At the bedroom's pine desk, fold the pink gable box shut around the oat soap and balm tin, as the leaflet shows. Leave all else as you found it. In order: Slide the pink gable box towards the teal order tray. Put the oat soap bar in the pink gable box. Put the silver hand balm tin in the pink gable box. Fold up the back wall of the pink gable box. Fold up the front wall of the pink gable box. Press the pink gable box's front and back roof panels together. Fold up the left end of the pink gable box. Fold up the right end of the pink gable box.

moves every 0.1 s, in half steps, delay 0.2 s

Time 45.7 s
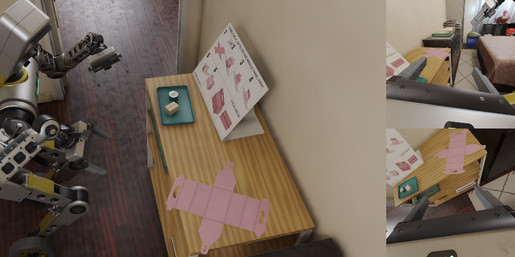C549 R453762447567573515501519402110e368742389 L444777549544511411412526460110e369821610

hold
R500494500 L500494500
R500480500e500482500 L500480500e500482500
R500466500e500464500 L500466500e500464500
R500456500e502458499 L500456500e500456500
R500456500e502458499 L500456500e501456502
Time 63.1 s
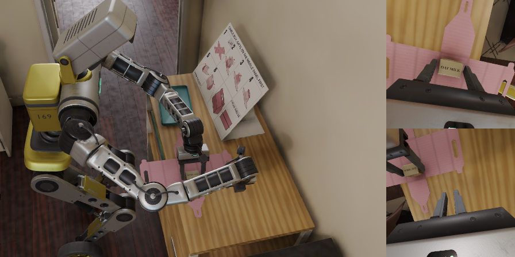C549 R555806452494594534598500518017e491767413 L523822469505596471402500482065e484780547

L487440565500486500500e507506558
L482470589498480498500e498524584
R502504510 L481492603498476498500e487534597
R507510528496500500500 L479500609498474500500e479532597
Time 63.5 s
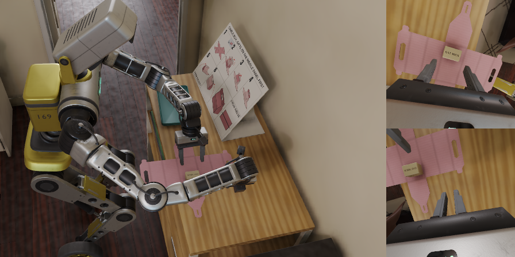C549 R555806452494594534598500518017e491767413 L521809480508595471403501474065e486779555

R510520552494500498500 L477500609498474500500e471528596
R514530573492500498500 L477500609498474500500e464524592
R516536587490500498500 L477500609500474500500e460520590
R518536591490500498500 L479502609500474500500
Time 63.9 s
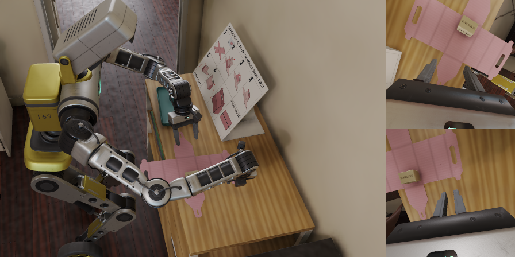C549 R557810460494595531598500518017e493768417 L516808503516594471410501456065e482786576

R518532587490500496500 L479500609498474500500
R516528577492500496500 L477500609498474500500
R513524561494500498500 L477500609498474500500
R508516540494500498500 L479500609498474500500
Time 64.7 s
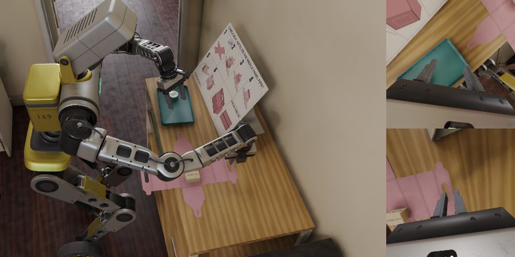C549 R563821487496598520598500518017e501769442 L506807552528593477435500424065e455786616

L482506589498478500500
L487512565500482500500
L494514536500488500500
L499510516
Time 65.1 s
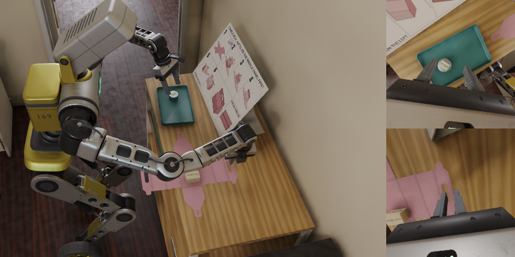C549 R563820487496598520598500518017e501769442 L502808572532593481450500414065e435778629

hold
hold
hold
L502516496
L506534492
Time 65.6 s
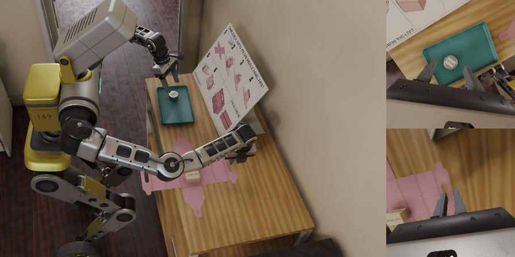C549 R563820487496598520598500518017e501769442 L501810576533593482453500412065e430774632

L510546492
L510552494
L506544496
L504528498
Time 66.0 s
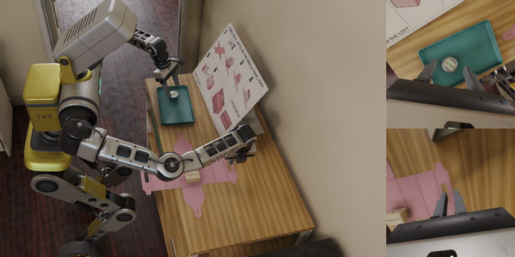C549 R563820487496598520598500518017e501769442 L503816574533593482453500412065e431778630

L502512498
hold
hold
L500500502500502500463
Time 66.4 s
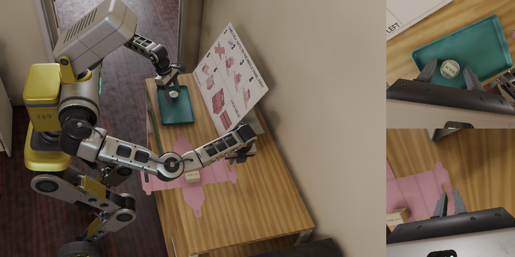C549 R563820487496598520598500518017e501769442 L504823574533593482453500412065e430781629

hold
L500500500
hold
L500496500
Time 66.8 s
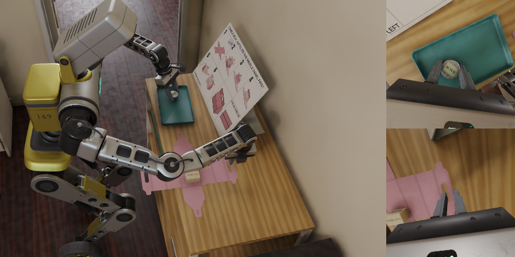C549 R563820487496598520598500518017e501769442 L504823574533593482452500412040e430781629

R500504500494500500500 L500480500
R500510498488500499500 L502460498500502500500
R500516496482500495500 L503440482500510500500
R502520494476500495500 L506432462500516500500
R502520496480500497500 L511458433500520500500
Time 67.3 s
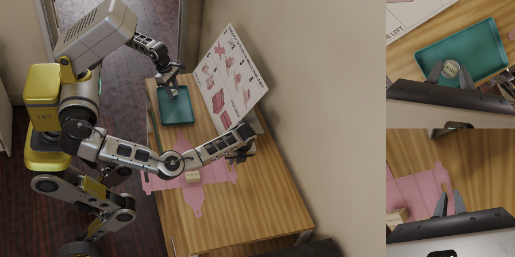C549 R563822487497599516598500518017e501768444 L504819574533593482451500413039e431780629

R500516498486500497500 L516488409500520500500
R500516496492500498500 L519502399500518500500
R500514500 L519506399500518500500
L519506399498520500500
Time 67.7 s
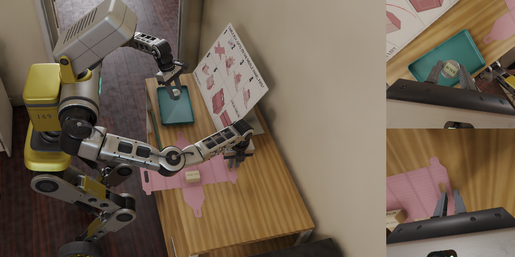C549 R563826486500600501598500518017e501768447 L506809560530593478440500420039e445784622

L517506399498520500500
L517506399500518498500
L517506399500518498500
L517504401498518500500
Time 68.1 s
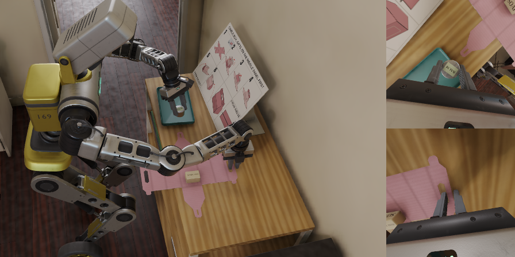C549 R563827486500600500598500518017e501769448 L511811537526593473428500430039e461790607

L519504401498518500500
L519506399500518500500e540500418
L517506401500518498500e534498416
L517508401498518498500
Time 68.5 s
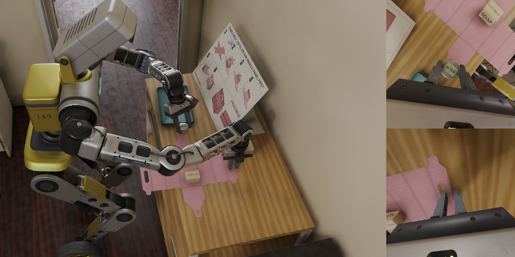C549 R563827486500600500598500518017e501769448 L515812515522593470419500441039e473791590

L517512403498518500500
L514524417500518500500
L513536433500516498500
L508536458498510498500
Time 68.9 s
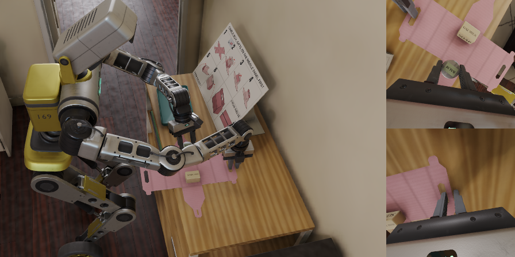C549 R563827486500600500598500518017e501769448 L519814493517593467412500453039e480790572

L505528478498506500500
L502522490
L500518496
L500510500
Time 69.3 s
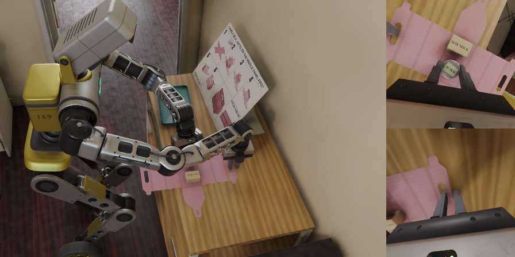C549 R563827486500600500598500518017e501769448 L521822482515593466408500461039e481790563

L502504502500502500500
hold
hold
R500502500500500500497 L500500500500498500515
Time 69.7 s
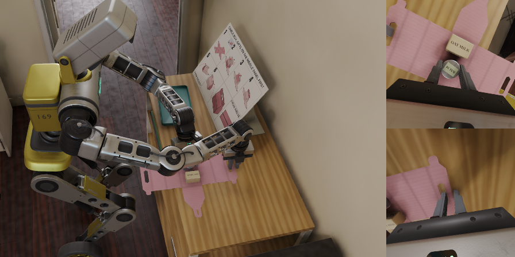C549 R563827486500600500598500518017e501769448 L520824482514593465408500462039e480790563

R498502500
R498502500500500500497
hold
R500502500500500500497
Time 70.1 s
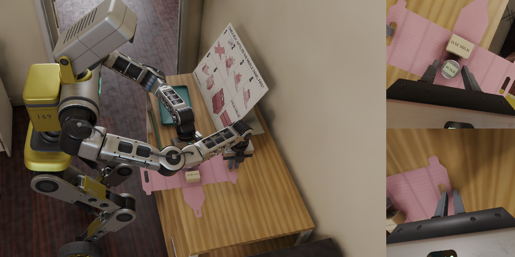C549 R563827486500600500598500519013e501769448 L521824482515593465408500461054e480790563

hold
L500500502
L499496512494502498500
L497494526486502495500
L492492542478502491500
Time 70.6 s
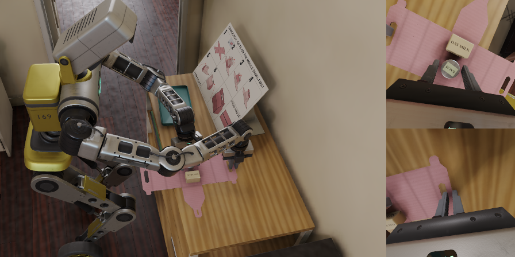C549 R562827486500600500598500519011e501769448 L520824482515592465408500461054e480790563

L487492557471504489500e452538586
L485496561469504489500
L485502555471502489500
L488512539480502491500
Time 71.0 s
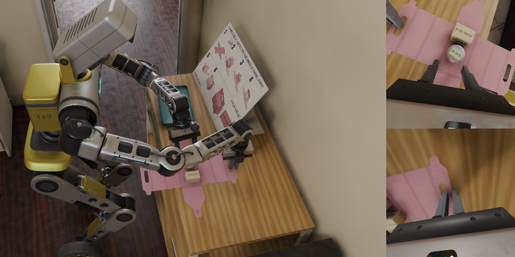C549 R562827486500600500598500519011e501769448 L518822493520583448407500464054e474796578

L493520522488502495500
L498520510
L500514504
L500508500
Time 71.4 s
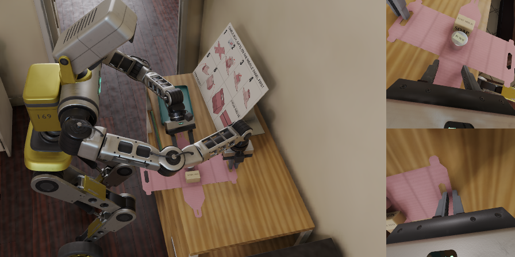C549 R562827486500600500598500519011e501769448 L516825500524574437406500465054e463801591

hold
hold
R500496500508500496500
R500490500516500491500
R500482500523498487500
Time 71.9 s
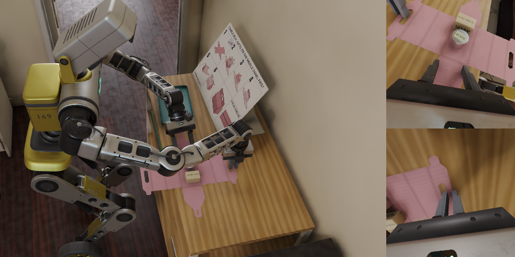C549 R562827486500600500598500519011e501769448 L516825500524574437406500465054e462801592

R500476500529498483500e477526431
R498474500533496480500
R496474498533494480500
R496474498531494480500
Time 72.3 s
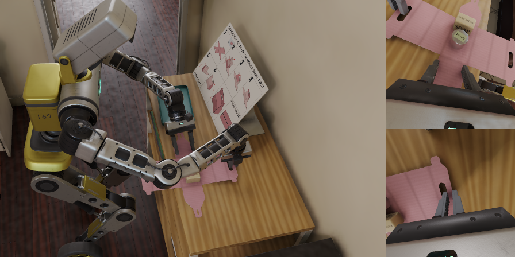C549 R562824486510598516597487519011e498773435 L516825500524574437406500465054e462801592

R494474498531492480500
R494476498533490480500
R492476498531490482500
R492476498531488482500
